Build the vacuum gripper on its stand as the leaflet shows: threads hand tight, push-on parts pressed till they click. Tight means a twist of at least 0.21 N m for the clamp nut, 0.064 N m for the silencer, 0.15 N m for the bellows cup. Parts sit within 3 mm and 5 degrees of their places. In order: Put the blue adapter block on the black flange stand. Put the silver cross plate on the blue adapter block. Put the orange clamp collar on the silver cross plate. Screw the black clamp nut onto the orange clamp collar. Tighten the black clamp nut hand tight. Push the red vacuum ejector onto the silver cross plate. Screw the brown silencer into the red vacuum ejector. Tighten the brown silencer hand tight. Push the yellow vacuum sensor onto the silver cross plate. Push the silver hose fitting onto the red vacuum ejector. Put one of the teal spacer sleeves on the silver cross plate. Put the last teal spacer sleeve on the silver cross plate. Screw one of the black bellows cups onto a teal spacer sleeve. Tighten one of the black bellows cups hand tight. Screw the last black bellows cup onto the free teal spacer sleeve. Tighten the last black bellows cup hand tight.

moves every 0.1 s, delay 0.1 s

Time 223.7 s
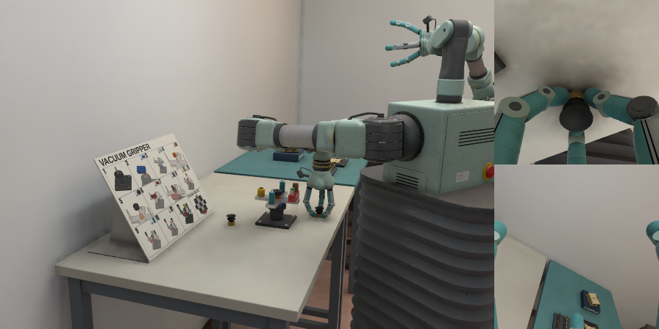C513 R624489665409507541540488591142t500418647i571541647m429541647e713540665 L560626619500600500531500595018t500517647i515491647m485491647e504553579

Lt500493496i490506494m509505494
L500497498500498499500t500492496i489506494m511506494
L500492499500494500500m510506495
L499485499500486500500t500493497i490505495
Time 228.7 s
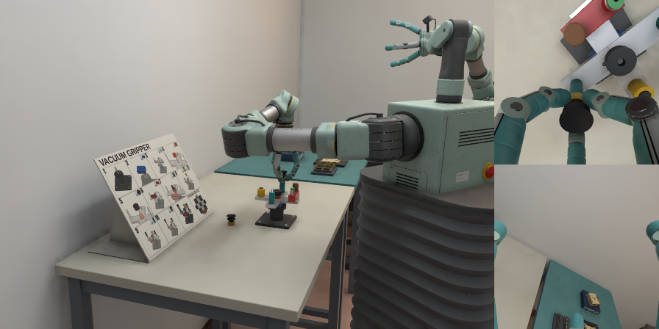C513 R624489665409507541540488591142t500418647i571541647m429541647e713540665 L529596621500600500453500412015t500515645i513492646m486492646e495553561

L500501499500548500500
L500501499500566500500
L500501499500575500500
L500501499500577500500
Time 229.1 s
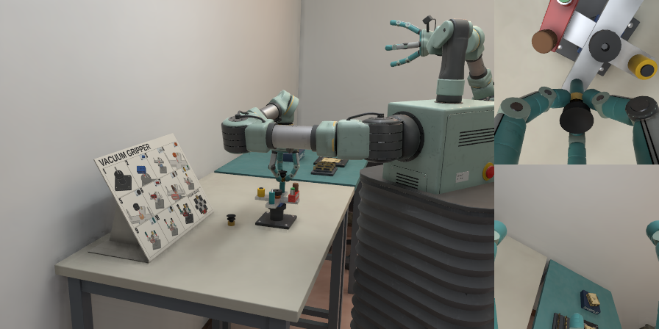C513 R624489665409507541540488591142t500418647i571541647m429541647e713540665 L529596621500600500416500446015t500515646i513492646m485492646e494550561

L500501499500578500500
L500501499500578500500
L500501499500578500500
L500501500500578500500
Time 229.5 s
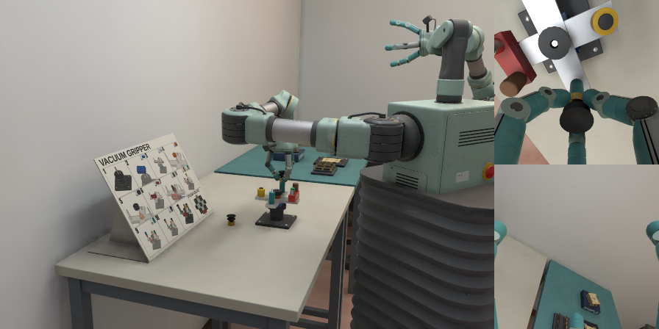C513 R624489665409507541540488591142t500418647i571541647m429541647e713540665 L528596621500600500408500540015t500515646i513492646m485492646e494542560

L500501500500578500500
L501501499500578500500
L501501499500578500500
L501501499499578500500
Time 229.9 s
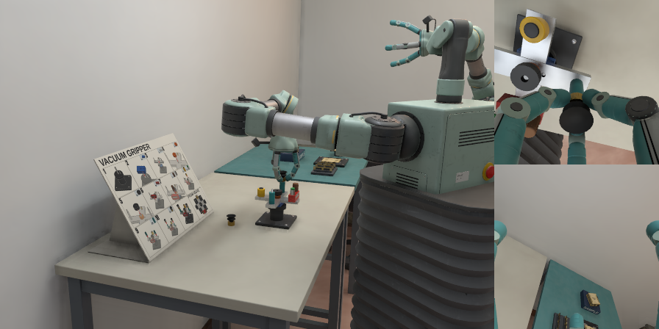C513 R624489665409507541540488591142t500418647i571541647m429541647e713540665 L528596621500600500462499592015t500515645i513492646m486492646e494538560

L501501499499578500500
L501501499499578500500
L501501499500578499500
L501501499500578499500
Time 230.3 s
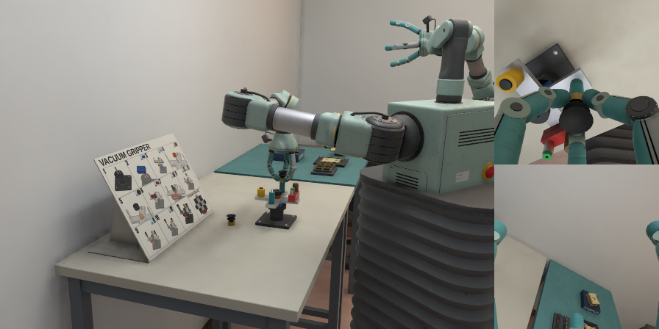C513 R624489665409507541540488591142t500418647i571541647m429541647e713540665 L528596622499600500546500589015t500515645i513492646m485492646e495533560

L501501498500578499500
L501501498500578500500
L501501498500578500500
L501501498500578500500
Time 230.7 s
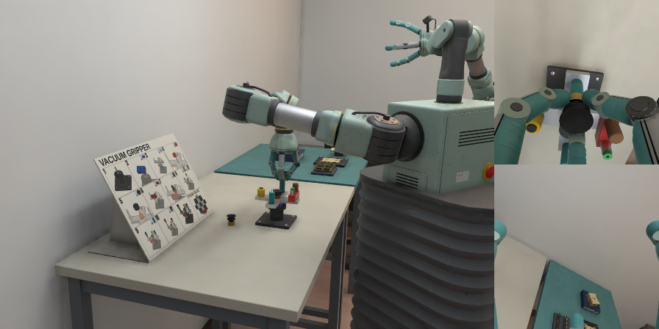C513 R624489665409507541540488591142t500418647i571541647m429541647e713540665 L529596622500600500599500510015t500515645i513492646m485492646e496528560

L500501498500578500500t499490495i487509492m516507492
L500501498500578500500
L500501498500578500500
L500501498500578500500
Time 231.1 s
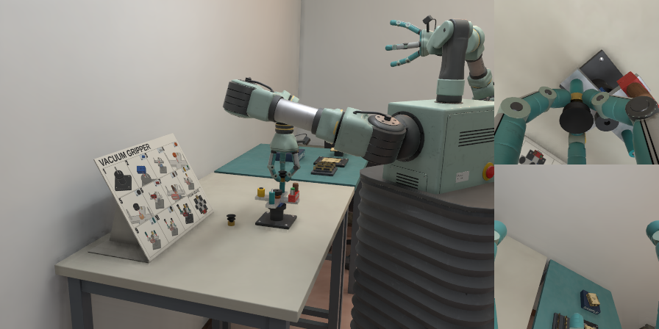C513 R624489665409507541540488591142t500418647i571541647m429541647e713540665 L529596621500600500579501438015t500515645i513492646m485492646e496526560

L500501498499574500500
L500501498499553500500
L500501499499530500500
hold
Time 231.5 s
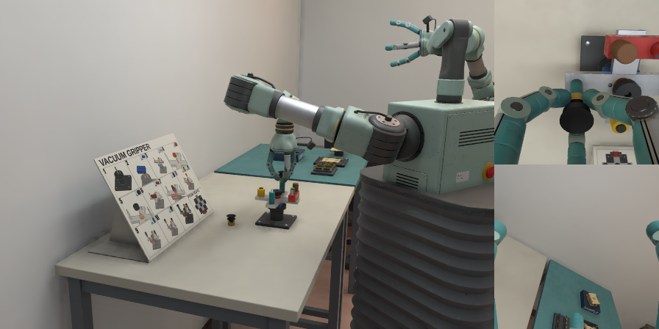C513 R624489665409507541540488591142t500418647i571541647m429541647e713540665 L529596621500600500516500401015t500515645i513492646m486492646e497523560

hold
Lt499489495i486507493
hold
Lt500494497i493503496m508504496
Lt500501500i500501500m501500500
Lt500502500i501500500m499499500
Lt500503500i502499500m498499500
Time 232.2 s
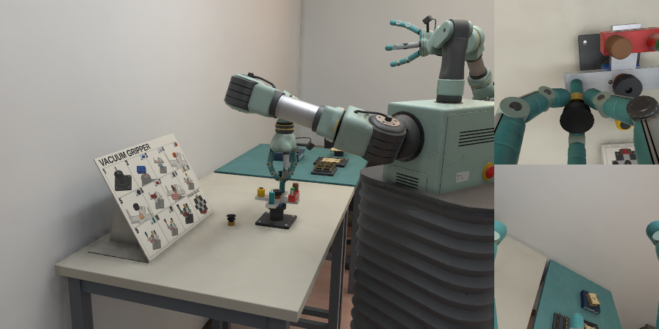C513 R624489665409507541540488591142t500418647i571541647m429541647e713540665 L529596621500600500511500401018t500517646i514492646m484491646e497522560

L500501498t500503500i503498500m497498500
Lt500507500i507495500m493496500
Lt500507500i507496500m494496500
Lt500505501i505497501
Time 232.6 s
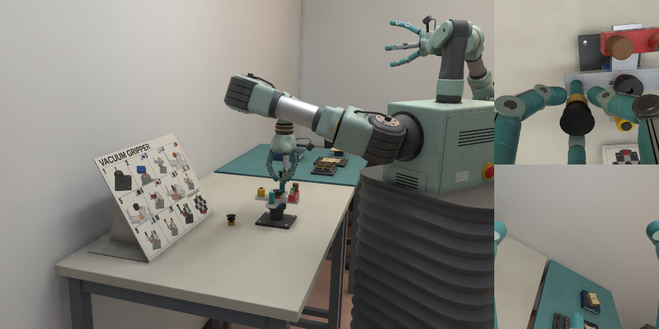C513 R624489665409507541540488591142t500418647i571541647m429541647e713540665 L529597621500600500511500401031t500524646i520488646m479488646e497523560

Li503498501
hold
L500498499501488500500t500501500m500500501
L500496499501466500500
L500494499500445500500
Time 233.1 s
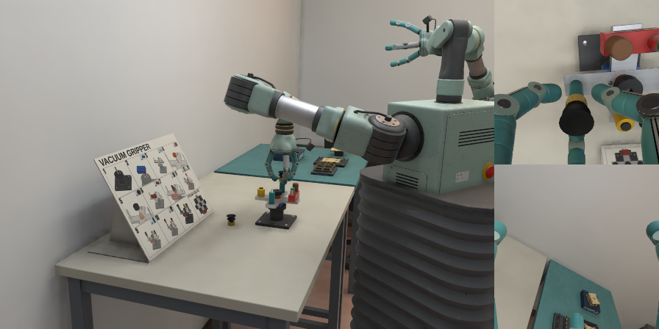C513 R624489665409507541540488591142t500418647i571541647m429541647e713540665 L529597621500600500513500401036t500526647i522487647m477487646e497523560

L500493499500433500500
L500493499500429500500
L500493499500428500500
L499493499500427500500
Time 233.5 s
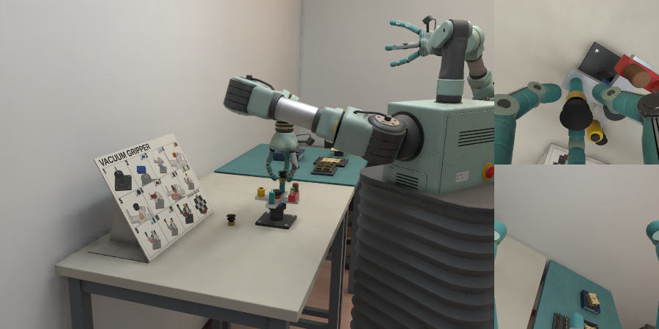C513 R624489665409507541540488591142t500418647i571541647m429541647e713540665 L529595621500600500571500430037t500527647i522487647m477487647e497524560

L500493499500427500500
L500493499500428500500
L500493498500428501500
L500494499500428501500
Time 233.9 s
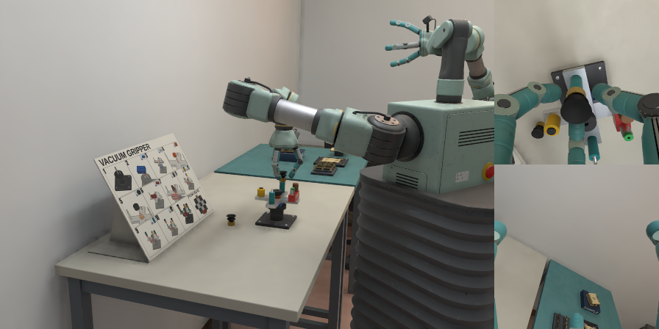C513 R624489665409507541540488591142t500418647i571541647m429541647e713540665 L529593621500600499600500505037t500527647i522487647m477487647e496526559

L500496498500427501500
L500498499501427500500
L500499499501428500500
L500499499500428500500
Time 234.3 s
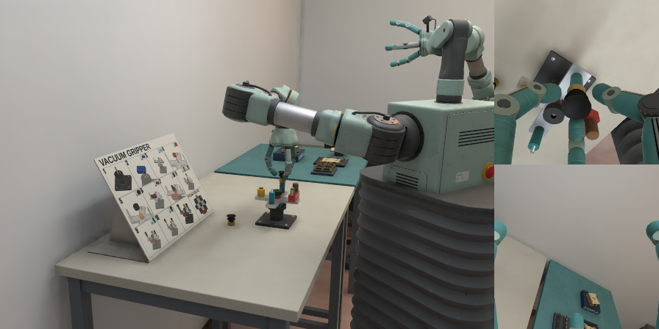C513 R624489665409507541540488591142t500418647i571541647m429541647e713540665 L529592621500600500564500577037t500527647i522487647m477487647e495529559

L500499498500428500500
L500499499500427500500
L500499498500427500500
L500499499500428500500
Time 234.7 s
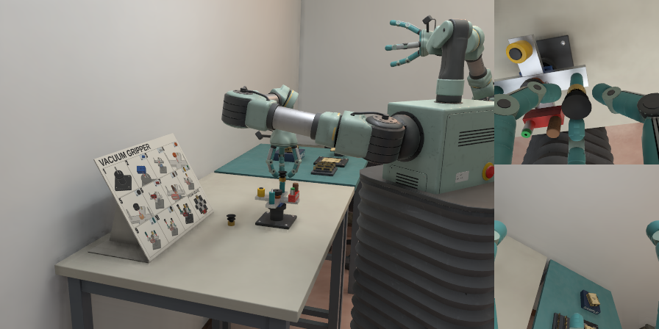C513 R624489665409507541540488591142t500418647i571541647m429541647e713540665 L529592621500600500488500599037t500527647i522487647m477487647e495533559

L500499499500428500500
L500499499500428500500
L500499499500427501500
L501499498499427500500
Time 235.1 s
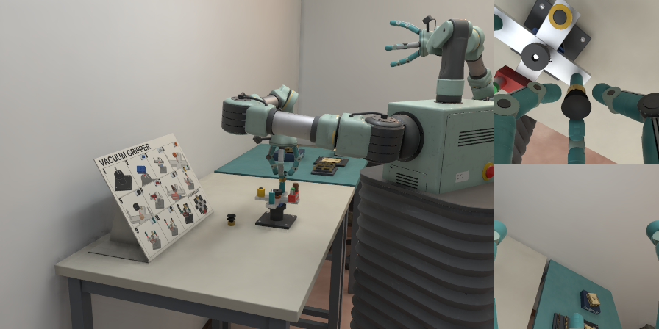C513 R624489665409507541540488591142t500418647i571541647m429541647e713540665 L528592621500600500419500559037t500527647i522487647m477487647e494537560

L501499499499428500500
L501499499500428500500
L500499499500428500500
L500499498500428500500
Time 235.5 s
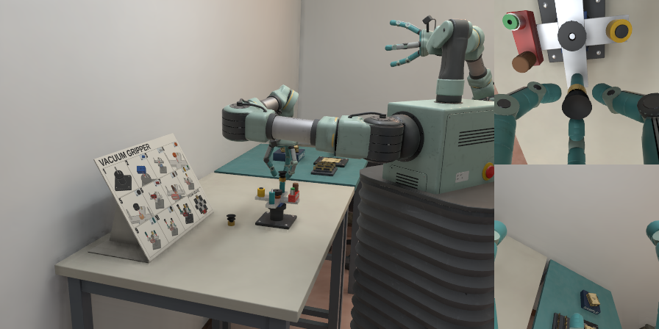C513 R624489665409507541540488591142t500418647i571541647m429541647e713540665 L529592621500600500404500471037t500527647i522487647m477487647e494543561

L500499498500428500500
L500499499500427500500
L500499499500427501500
L500499499500440500500
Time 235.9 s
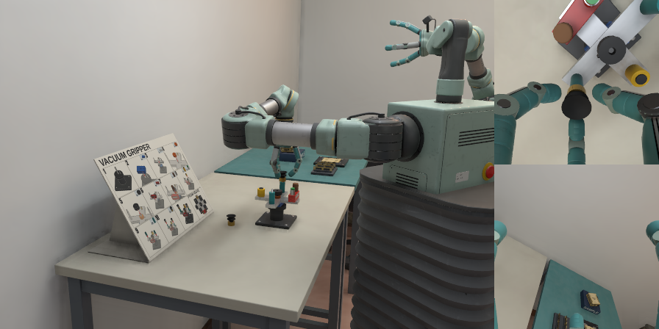C513 R624489665409507541540488591142t500418647i571541647m429541647e713540665 L528592621500600500447500415037t500527647i523487647m477487647e494547561

L501499499500462500500
hold
hold
L500499498500499500500
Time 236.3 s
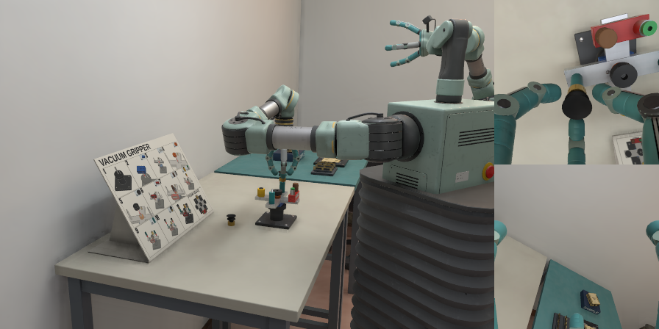C513 R624489665409507541540488591142t500418647i571541647m429541647e713540665 L529592621500600500498500400037t500527647i523487647m477487647e495551562

hold
Lt500496500i496502500m504503500
Lt500495500i496503500m505503500
Lt500495500i496503500m505503500
Lt500495500i496503500m505503500
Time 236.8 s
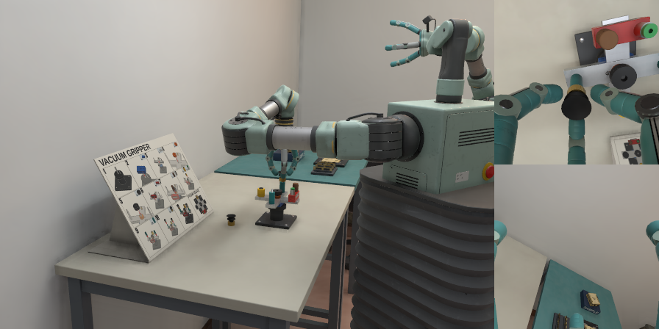C513 R624489665409507541540488591142t500418647i571541647m429541647e713540665 L529592621500600500499500400031t500524647i520488647m480489647e495551562

Lt500495500i495503500m501501499
Lt500498499i497502499m504502498
Lt500494497i491505495m511506495
Lt500491495i488507493m514508493
hold
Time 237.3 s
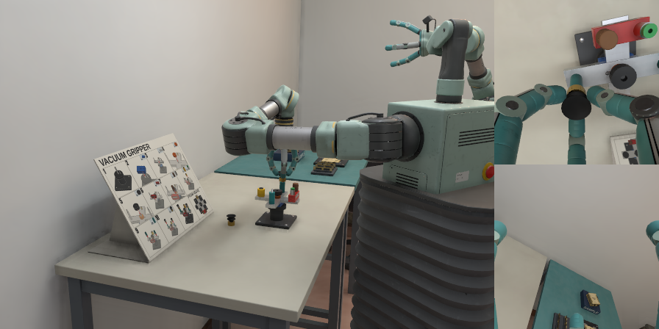C513 R624489665409507541540488591142t500418647i571541647m429541647e713540665 L529592621500600500499500400025t500520647i518490647m482490647e495551562

L500499499
L500499499500504500500
L500499499500524500500
L500499499500547500500e499492499
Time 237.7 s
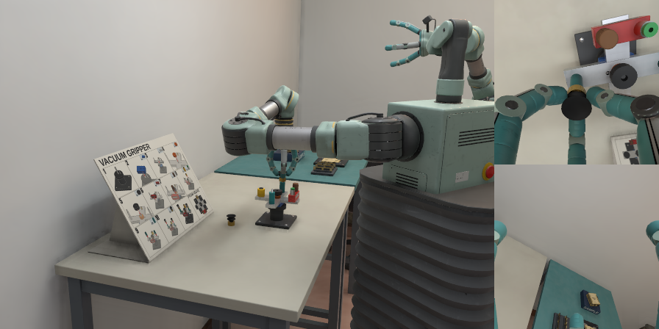C513 R624489665409507541540488591142t500418647i571541647m429541647e713540665 L528592621500600500496500400024t500520646i517490646m483491647e495551562

L500499499500566500500
L500499499500573500500
L500499499500576500500t500490496i487507493m514507493
L500499499500576500500t500489495i486508492m516507492
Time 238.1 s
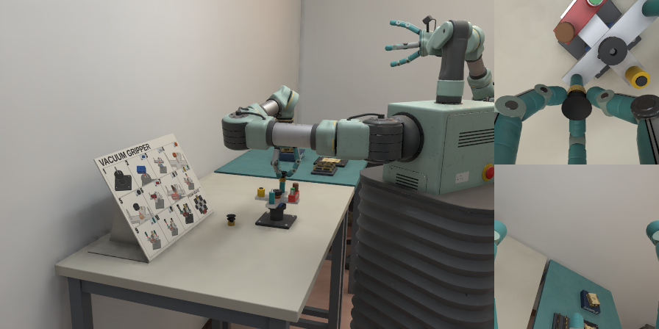C513 R624489665409507541540488591142t500418647i571541647m429541647e713540665 L529592621500600500433500426024t500520646i517490646m483491646e494547562

L500499498500577499500t500488494i484509491m517508491
L500499498500576499500t500488495
L500499499500576499500
L500499499500576500500
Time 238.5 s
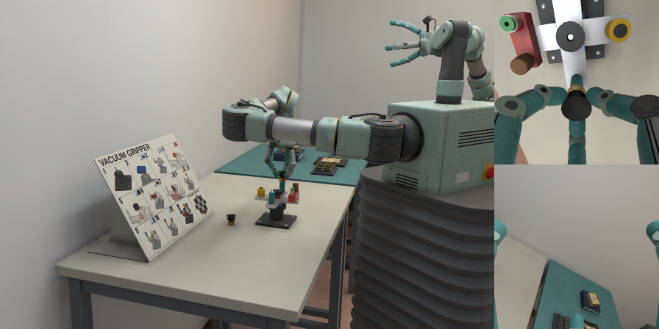C513 R624489665409507541540488591142t500418647i571541647m429541647e713540665 L528592621500600500400500504023t500520646i517490646m483491646e494542560

L500499499501577500500
L500499499501577500500
L500499499500577500500
L500499499500576500500
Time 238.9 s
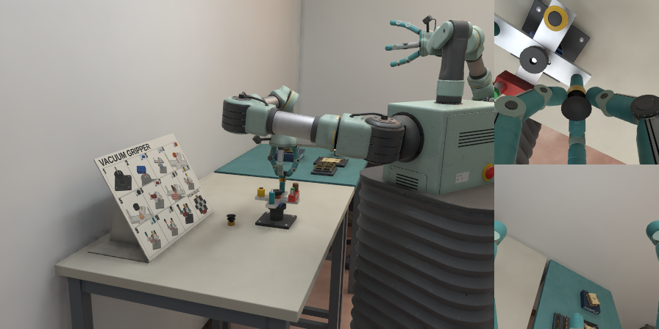C513 R624489665409507541540488591142t500418647i571541647m429541647e713540665 L528592621500600500447500585023t500519646i517490646m483491646e495535560

L500499499500576500500
L500499498500576499500
L500499498500577500500
L500499499500577500500
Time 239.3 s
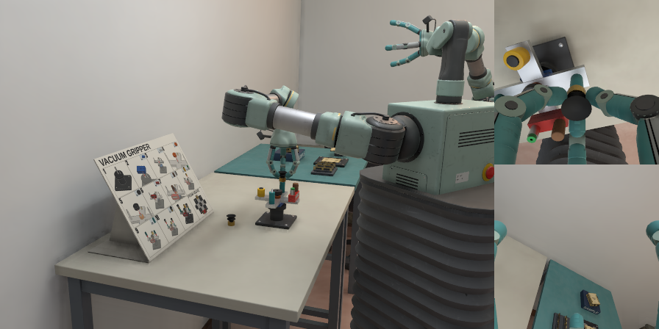C513 R624489665409507541540488591142t500418647i571541647m429541647e713540665 L529592621500600500520500598023t500520646i517490646m483491646e495532559

L500499499500577500500
L500499499500576500500
L500499499500576500500
L500499499500576499500
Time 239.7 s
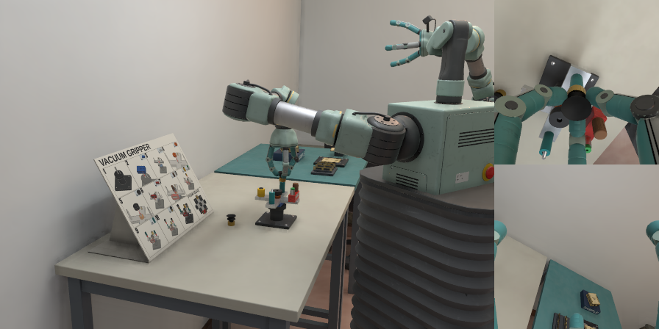C513 R624489665409507541540488591142t500418647i571541647m429541647e713540665 L529592621500600500592500539023t500520646i517490646m483491646e496527559

L500499499500577499500
L500499499500577499500i485510492m518507492
L500499499500577500500
L500499499500576500500
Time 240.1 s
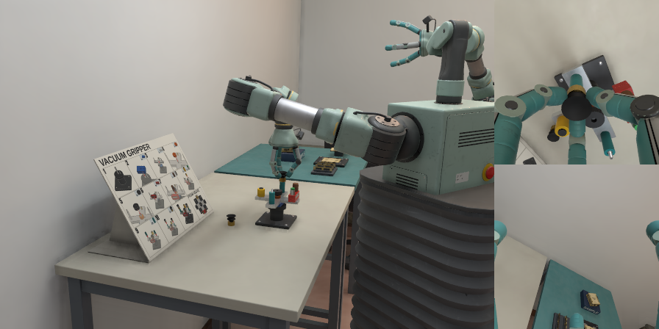C513 R624489665409507541540488591142t500418647i571541647m429541647e713540665 L529592621500600500593500464023t500520646i517490646m483491646e496525559

L500499499500576500500
L500499499500573500500
L500499499500553500500
hold
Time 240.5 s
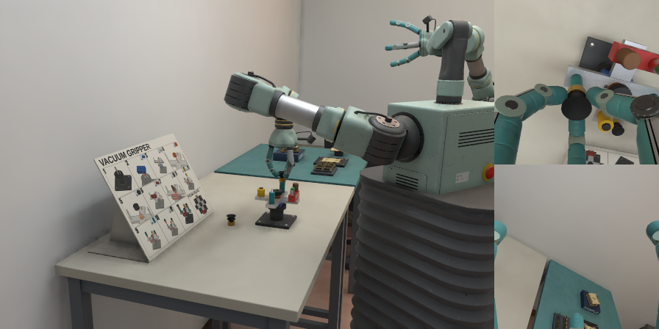C513 R624489665409507541540488591142t500418647i571541647m429541647e713540665 L528592621500600500536500407023t500520646i517491646m483491647e497522559

Lt500490495i487508493m515506493
Lt500492497i489506495m512505495
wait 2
Lt500495498i494503497m506503497
Lt500500499i499500500m501500500
Lt500501500i501499500m499499500
Lt500503500i502499500m498499500
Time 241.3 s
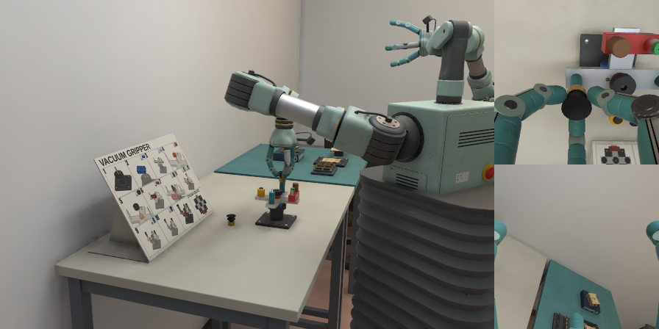C513 R624489665409507541540488591142t500418647i571541647m429541647e713540665 L528592621500600500520500402026t500522646i519490647m482490647e498521559

Lt500503500i503498500m497498500
Lt500504500i503498500m497498500
Lt500502500m496498500
Lt500501500i502499500
Lt500501500i501499500
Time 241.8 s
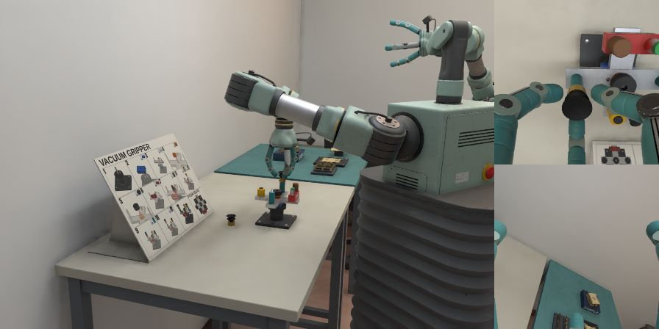C513 R624489665409507541540488591142t500418647i571541647m429541647e713540665 L528592621500600500520500402035t500525646i522488647m478488647e498521559

hold
L500499498501488500500
L500499498501465500500
L500499498500442500500
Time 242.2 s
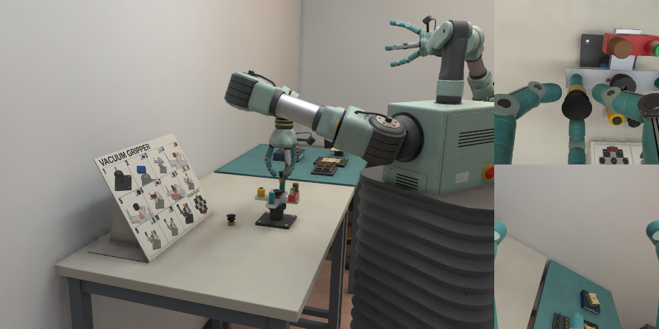C513 R624489665409507541540488591142t500418647i571541647m429541647e713540665 L529592621500600500526500404037t500526646i523487647m477487647e498521559

L500499499500429500500
L500499499500425500500
L500498499500424500500
L500498499500423500500
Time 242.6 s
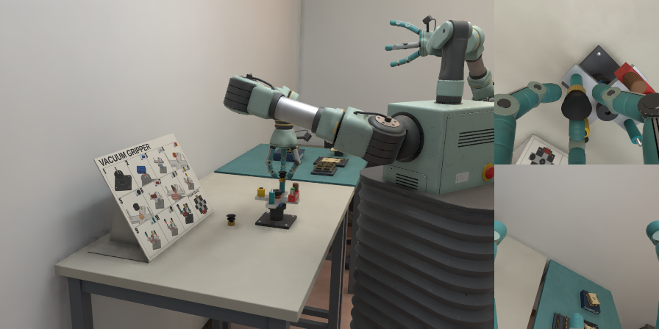C513 R624489665409507541540488591142t500418647i571541647m429541647e713540665 L529592621500600500586500449037t500526646i523487647m477487647e497523559

L500498499500423500500
L501499499500423500500
L501499499501423501500
L500499498500423501500
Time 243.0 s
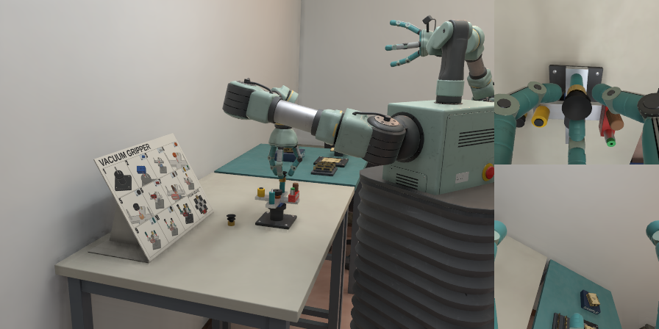C513 R624489665409507541540488591142t500418647i571541647m429541647e713540665 L529592621500600500590500543037t500526646i523487647m477487647e496527559

L500498498500423501500
L500499498500424500500
L500499499500424500500
L500499499500424500500
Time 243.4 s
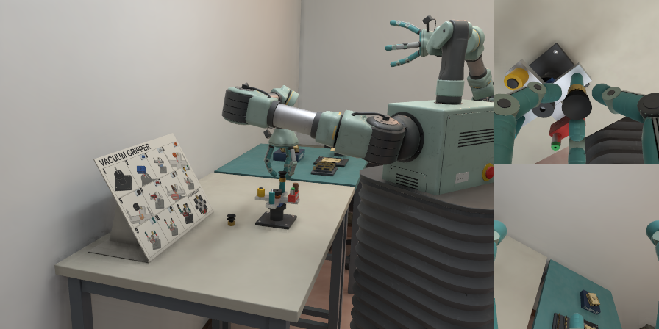C513 R624489665409507541540488591142t500418647i571541647m429541647e713540665 L529592621500600500535500594037t500526646i523487647m477487647e495530559

L500499499500423500500
L500499499500423500500
L500499499500423501500
L500499499500423501500
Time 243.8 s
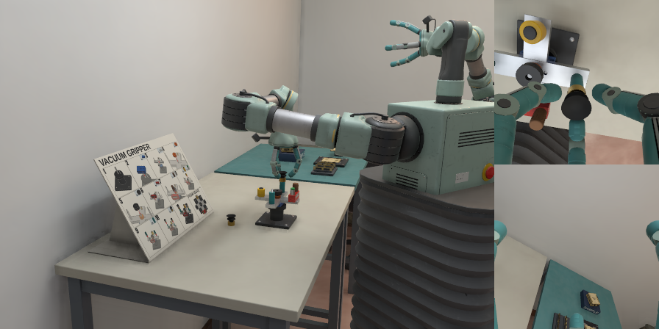C513 R624489665409507541540488591142t500418647i571541647m429541647e713540665 L528592621500600500442500582037t500526646i523487647m477487647e494536560

L501499498500423501500
L501499499500423500500
L501499499500423500500
L500499499500424500500
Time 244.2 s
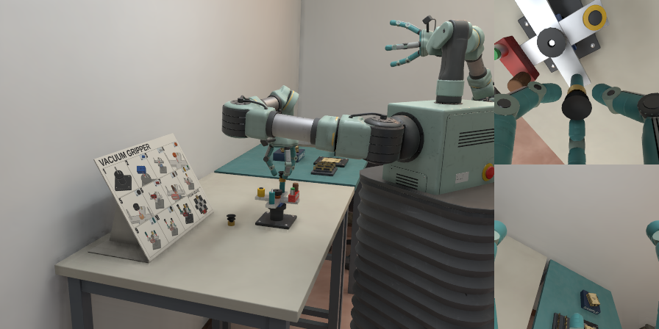C513 R624489665409507541540488591142t500418647i571541647m429541647e713540665 L529592621500600500400500508037t500526646i523487647m477487647e494540560

L500499499500424500500
L500499498500424500500
L500499499500423500500
L500499499500423500500
